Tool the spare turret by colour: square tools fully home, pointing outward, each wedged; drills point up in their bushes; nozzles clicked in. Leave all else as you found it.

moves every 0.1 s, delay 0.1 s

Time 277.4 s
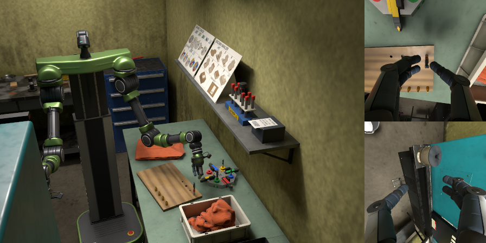C529 R343791550517574435520433429070t500456646i512543647m488543647e322766655 L520815671500600501533501406017t500518646i512483647m488483647e449786737

L484510491499505501500
L493507497
hold
L499501501
hold
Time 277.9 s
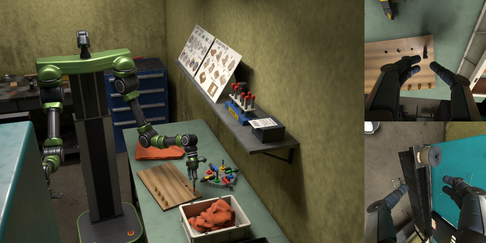C529 R343791550517574435520433429070t500456646i512543647m488543647e322766655 L514819668500600500528500404017t500518646i512483647m488483647e445788737

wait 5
L500500501
hold
hold
L500499501
hold
hold
L499504500
L498511500500500499500
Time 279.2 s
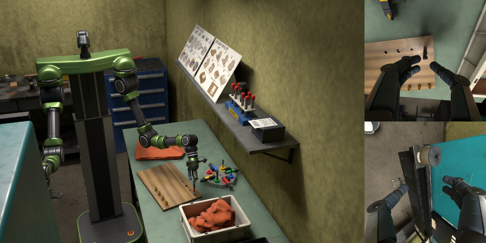C529 R343791550517574435520433429070t500456646i512543647m488543647e322766655 L514819668500600500528500404017t500518646i512483647m488483647e445788737

L498521500
L499528501
L500531501
L500529501
L499522501
